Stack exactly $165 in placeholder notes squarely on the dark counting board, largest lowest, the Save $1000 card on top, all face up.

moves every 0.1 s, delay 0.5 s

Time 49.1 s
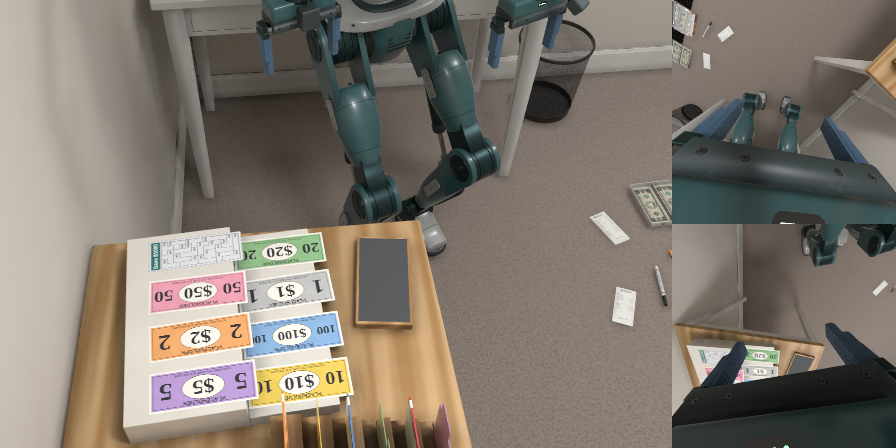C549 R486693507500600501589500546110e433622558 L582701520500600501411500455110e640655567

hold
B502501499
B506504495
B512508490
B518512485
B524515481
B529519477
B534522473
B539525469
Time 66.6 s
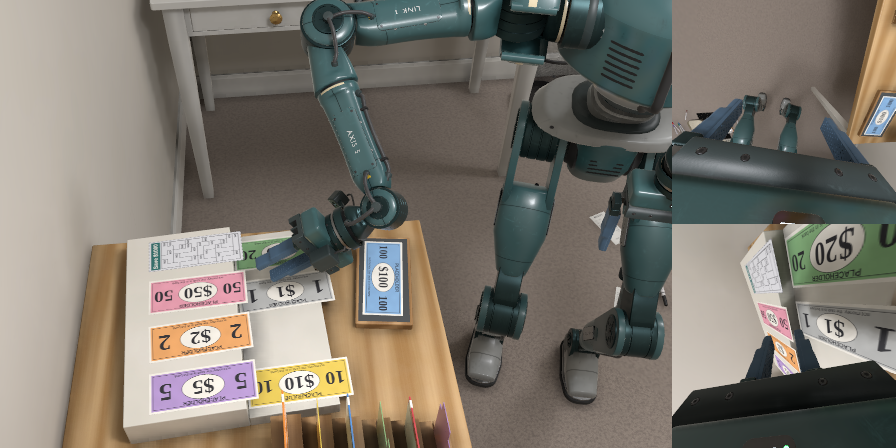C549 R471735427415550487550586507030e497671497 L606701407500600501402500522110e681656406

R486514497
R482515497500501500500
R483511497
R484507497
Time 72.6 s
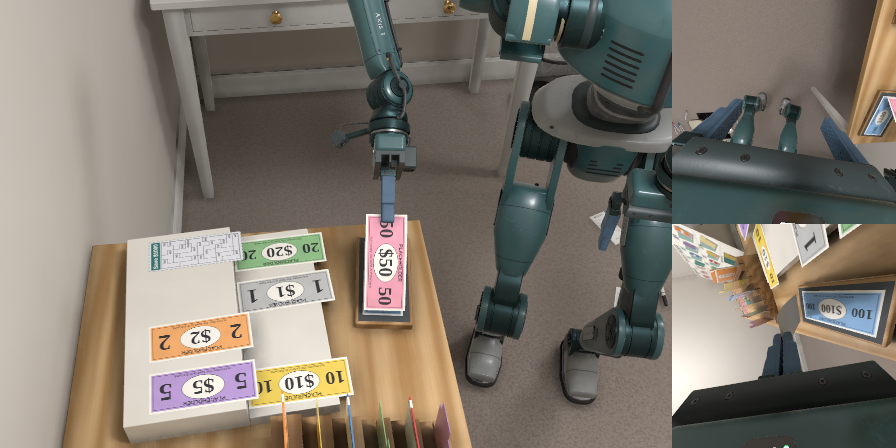C549 R521723441496550413503587550002e510649547 L606701407500600501402500522110e681655406

R500521507
R501527513
R501529517501500501500
R501529517
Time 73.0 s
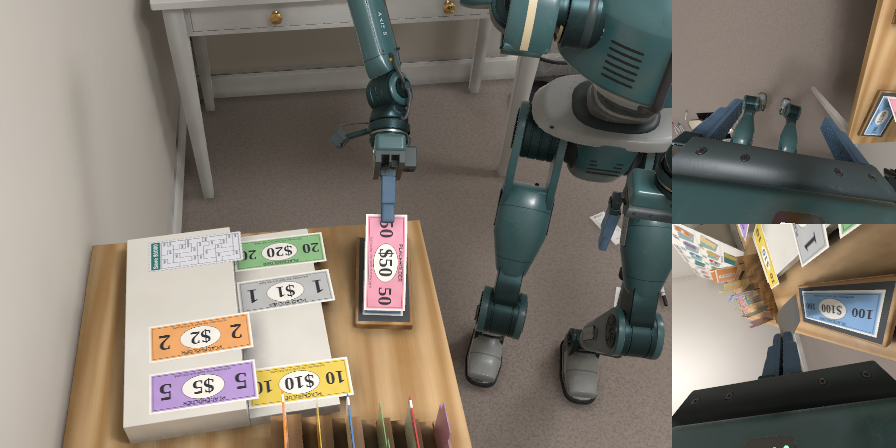C549 R521723441496550413503587550002e508643541 L606701407500600501402500522110e681655406

R500528514
R500525510
R500521507
R500516504
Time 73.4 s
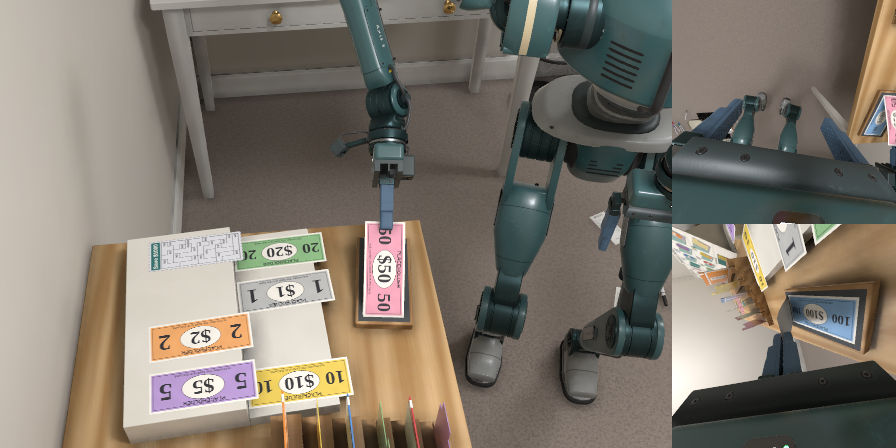C549 R521733445496550413503587550002e505645537 L606701407500600501402500522110e681655406

R500511502500500500511
R500505501
hold
hold
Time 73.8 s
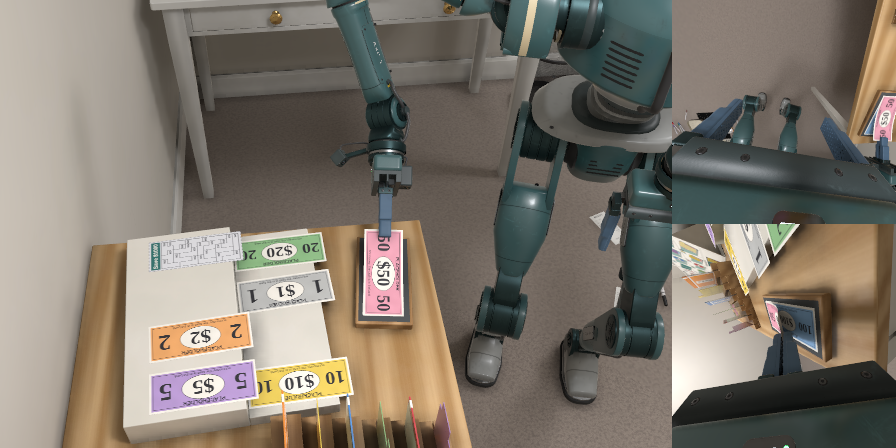C549 R521744450496550414502587550002e502652533 L606701407500600501402500522110e681655406

hold
hold
R500496511500501500520
R500493517500503500500
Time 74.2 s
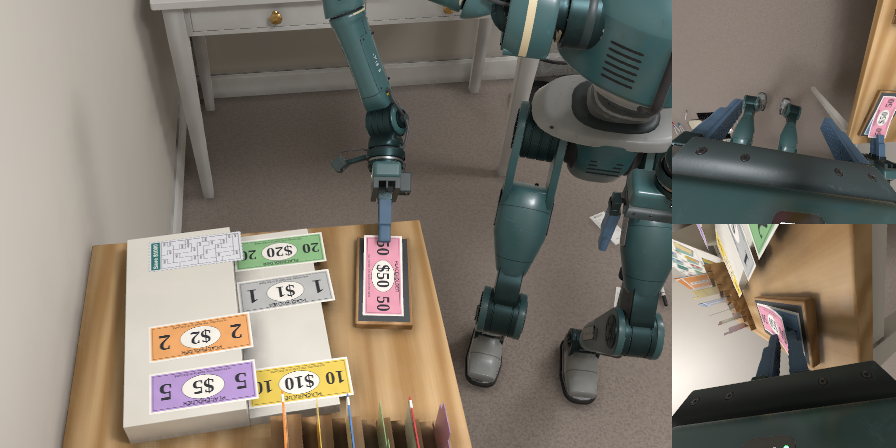C549 R521748451496550414503587550013e501656531 L606701407500600501402500522110e681655406

R498491497499511500500
R494491471499520500500
R492492456499526500500
R492493452499528500500
R493496450500529500500
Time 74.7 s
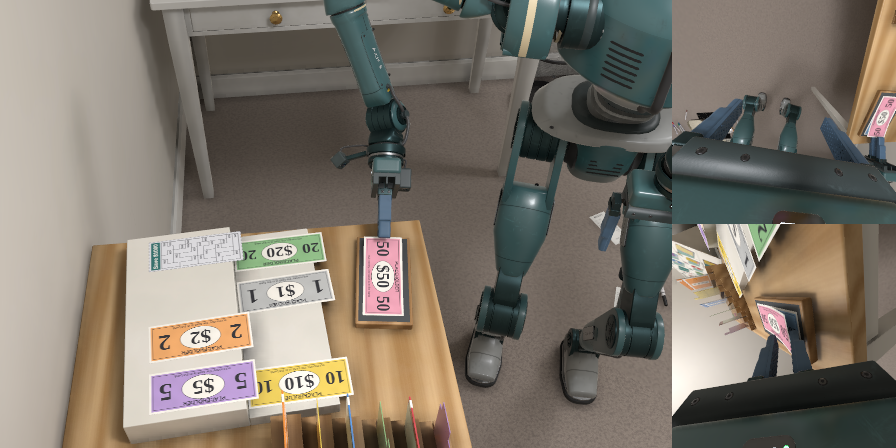C549 R521747454495550414503586550022e501654532 L606701407500600501402500522110e681655406

R493498449500530500500
R493499448500531500500
R494500448500531500500e515551429
R494500449500530500500
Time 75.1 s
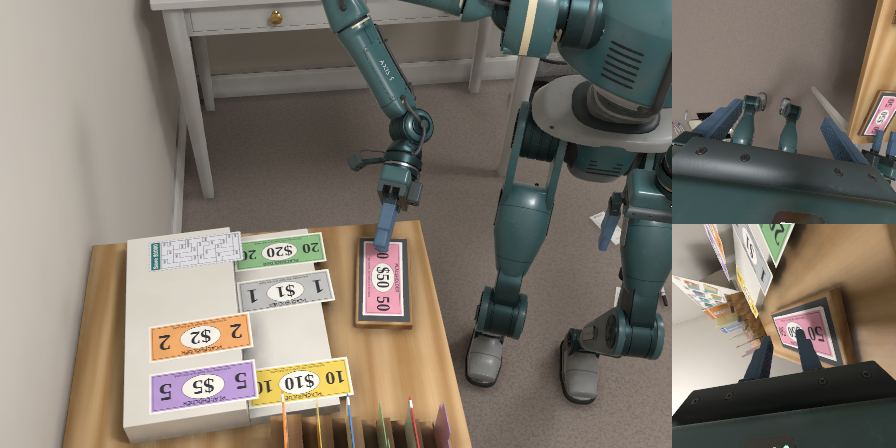C549 R518743442469549419518587546033e499661528 L606701407500600501402500522110e681655406

R494499449500529500500
R495500451499528500500
R495500454499527500500
R496499464500522500500
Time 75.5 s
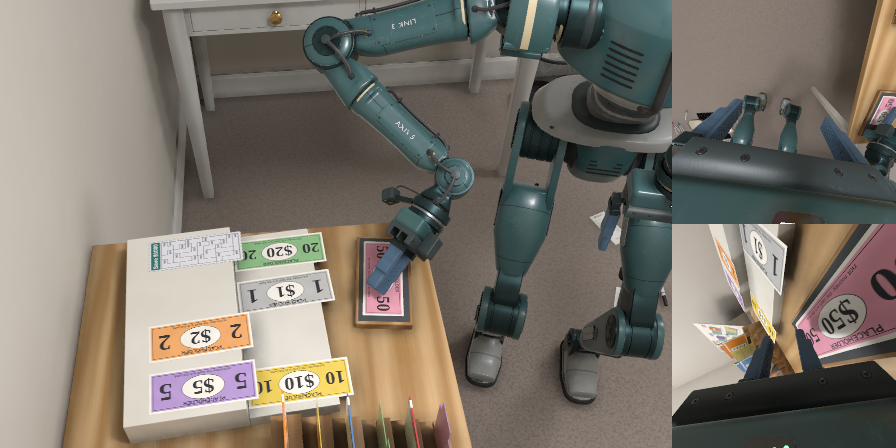C549 R515742420438550440536587534033e498685507 L606701407500600501402500522110e681655406

R497499476500514500500
R498499487499508500500
R498500493
R499500496499501500500
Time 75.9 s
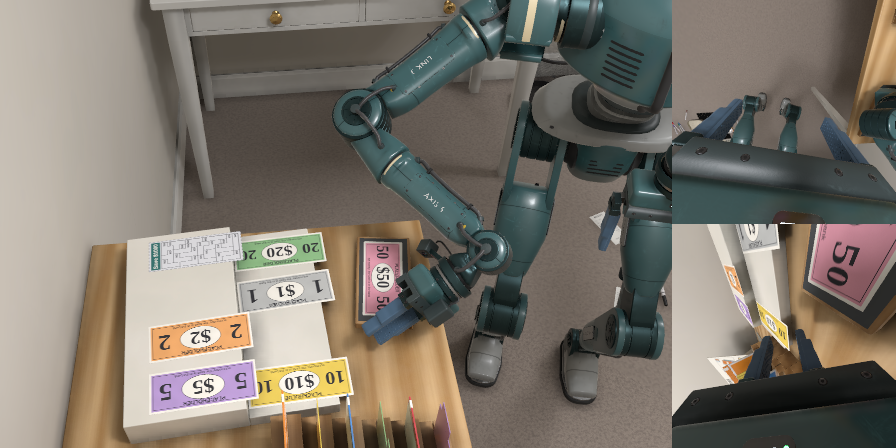C549 R513743399418550471548586516033e510700477 L606701407500600501402500522110e681655406

hold
hold
R498501499
R492507499
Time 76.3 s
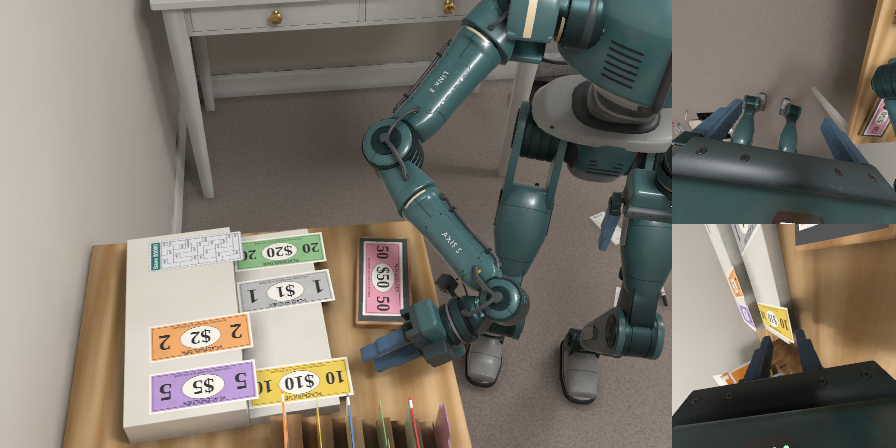C549 R512742390415551488550586507033e522703462 L606701407500600501402500522110e681655406

R486512498500501501500
R483513497
R484510497
R484507498e496497502
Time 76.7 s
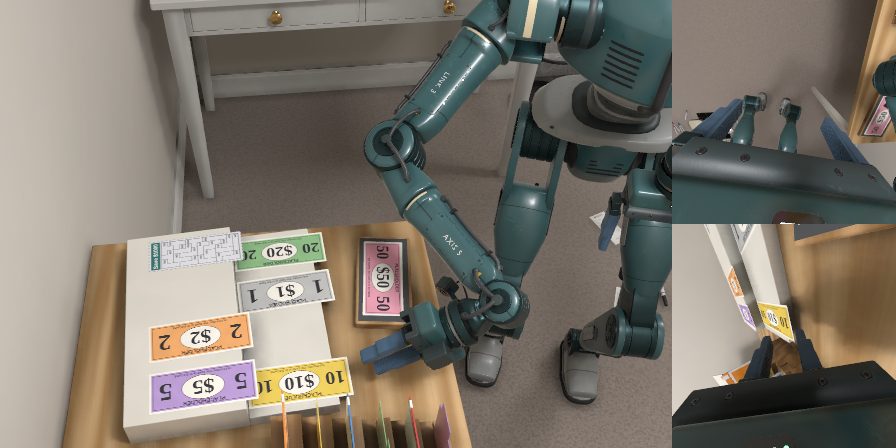C549 R512742389415551488550586506033e523703461 L606701407500600501402500522110e681655406

R485505498
R490503499
R494501500
hold
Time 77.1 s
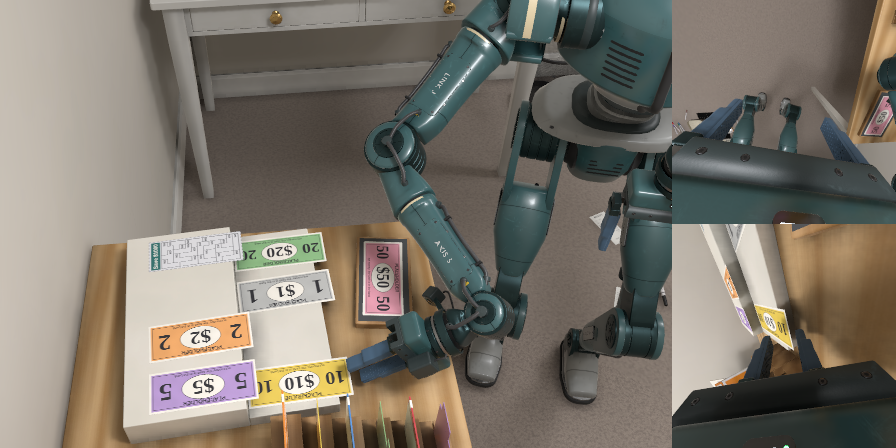C549 R506747388414550489550587506033e523704462 L606701407500600501402500522110e681655406

hold
R500500499500500500467
hold
hold
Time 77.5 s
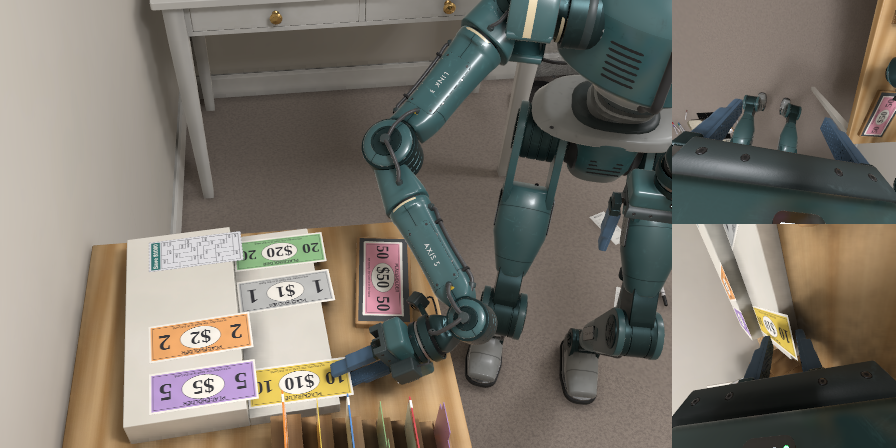C549 R500749387414550489550587506033e522703462 L606701407500600501402500522110e681655406

hold
hold
hold
hold
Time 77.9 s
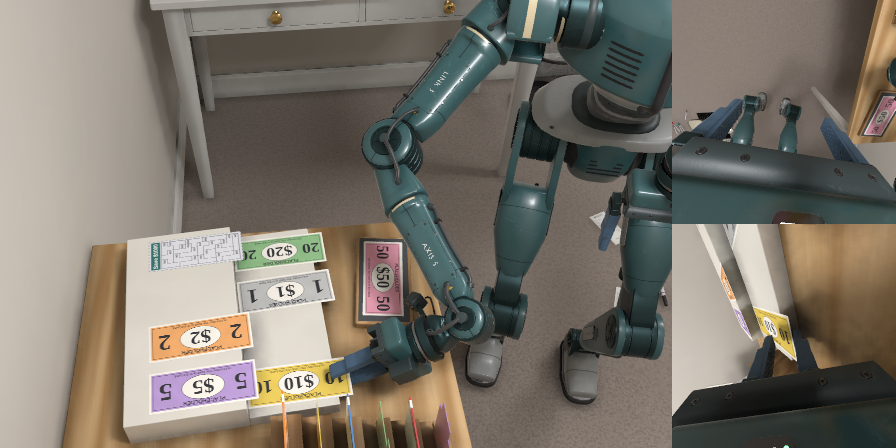C549 R500749387414550489550587506018e522703462 L606701407500600501402500522110e681655406

hold
R501485500
R502469500
R503456500
R504451502500499500500
R507452510500493500500
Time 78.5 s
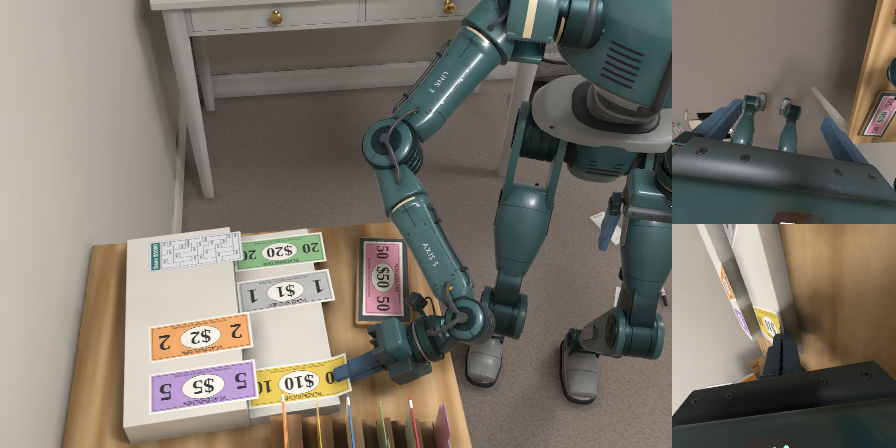C549 R500749387414550489550587506002e522703462 L606701407500600501402500522110e681655406

R509460520500486500500e472480527
R511476531500477500500
R513493539500470500500
R515502544500467500500
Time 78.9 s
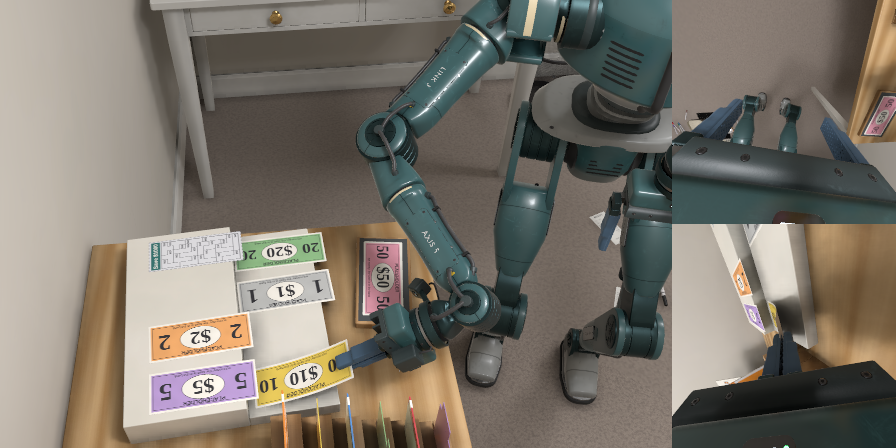C549 R501737387414550488550587506002e519700463 L606701407500600501402500522110e681655406

R516504545501467500500
R516504545501466501500
R516504545500466500500
R516504545501466499500
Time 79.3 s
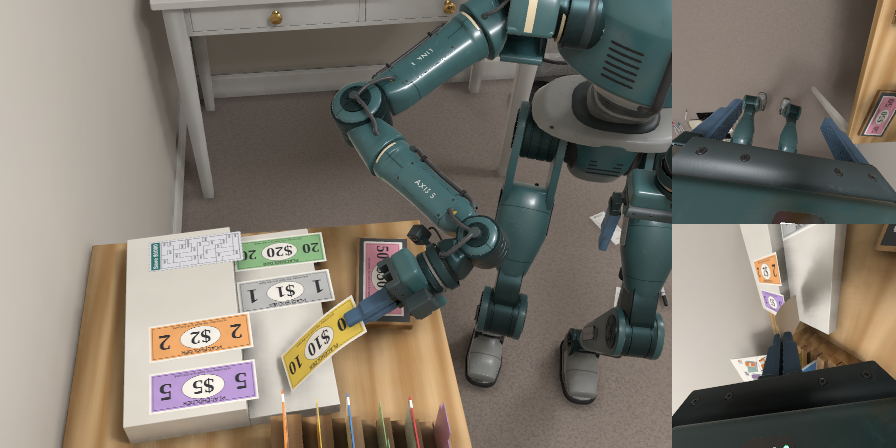C549 R505720395419550471548587515002e508691474 L606701407500600501402500522110e681655406

R516504545501466500500
R516504542501468500500e523445557
R514505538502472499500e525463547
R509505528502481499500
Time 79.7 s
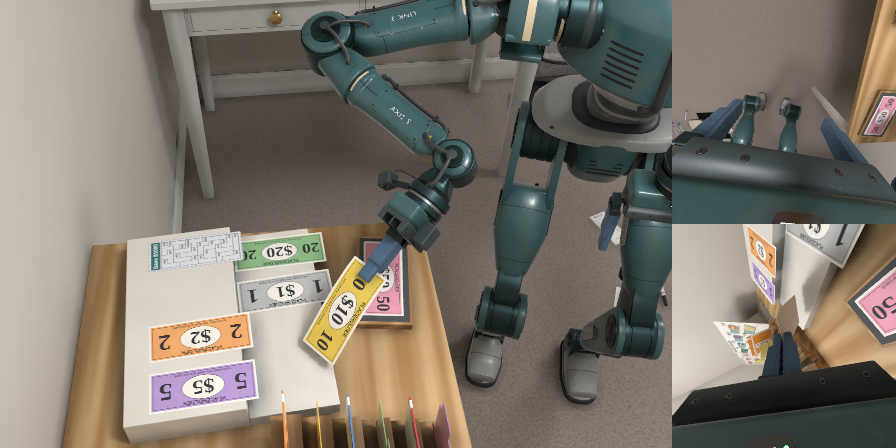C549 R511721414441549436534587536002e497679507 L606701407500600501402500522110e681655406

R505505518502488500500
R502503509501494500500
hold
R500501502500499500500
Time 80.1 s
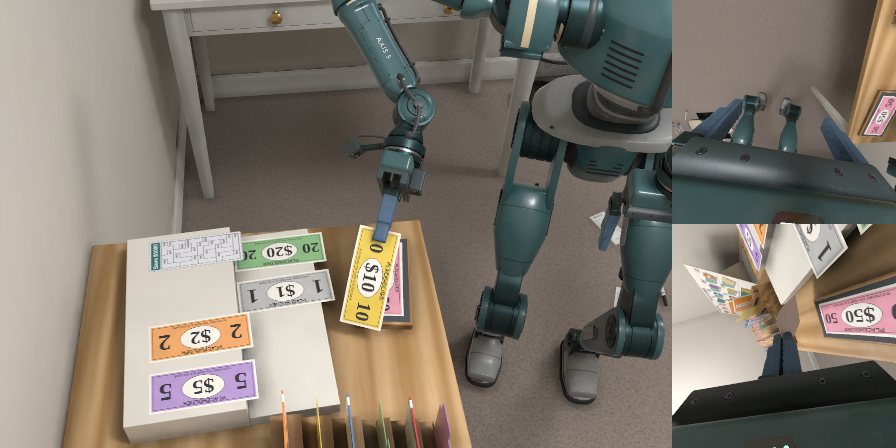C549 R518722433478549416512587547002e503653536 L606701407500600501402500522110e681655406

hold
hold
hold
R501511500
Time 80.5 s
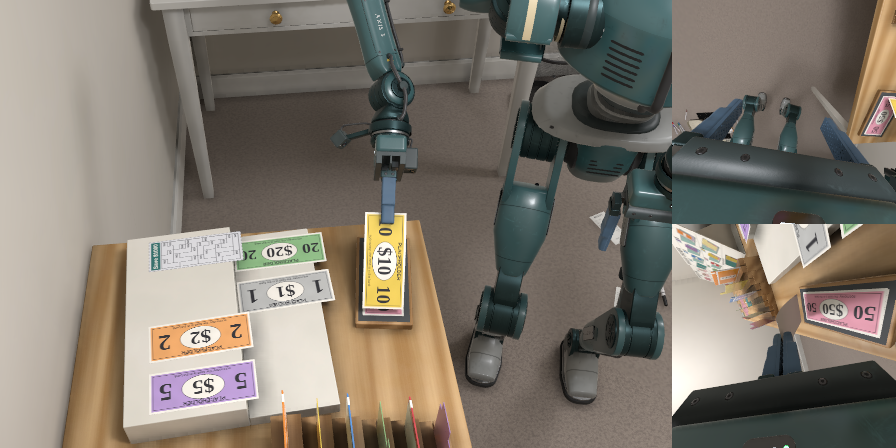C549 R521723441495550414503587550002e509649546 L606701407500600501402500522110e681655406

R502522503
R501528510
R501528516
R501528517
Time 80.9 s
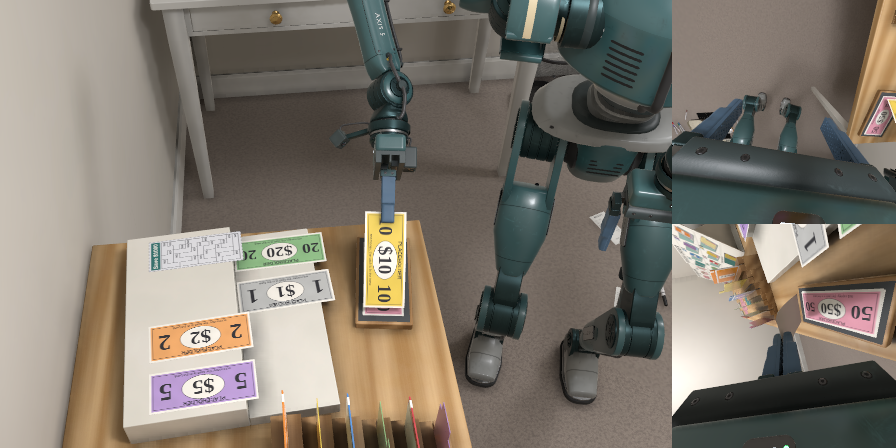C549 R521723441496550413503587550002e510649547 L606701407500600501402500522110e681655406

R500528514501500500500
R500526510
R500522507
R500515505
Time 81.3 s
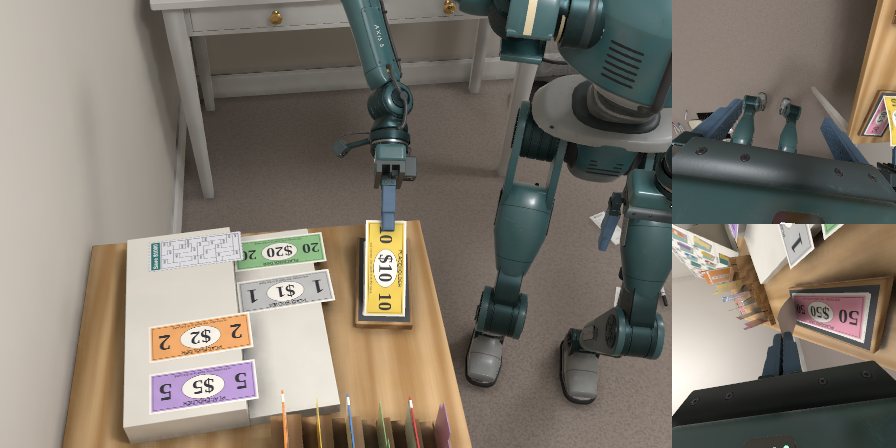C549 R521731443496550413502587550002e508655546 L606701407500600501402500522110e681655406

R500510503500500500511e495502490
R500505501
hold
hold
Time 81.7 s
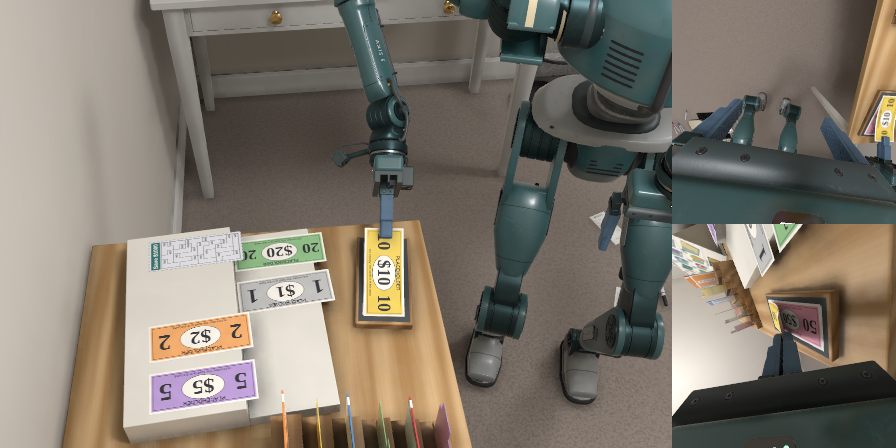C549 R522743449496550413503587550002e507660545 L606701407500600501402500522110e681655406

hold
hold
R500496511500501500517
R498492518500502500500
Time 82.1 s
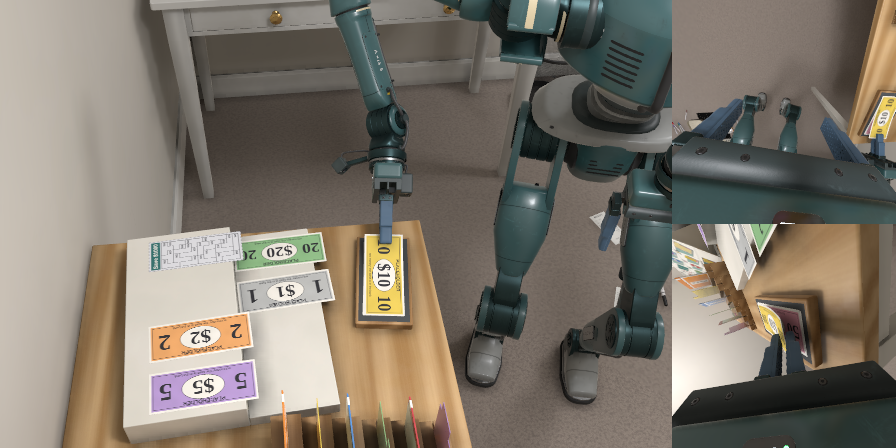C549 R522748450496550413503587550012e504661541 L606701407500600501402500522110e681655406

R490486501499509500500e502490501
R480482476499517500500e492497484
R475482460500521500500e486505473
R473481455499524500500e485516468
R472484454499525500500
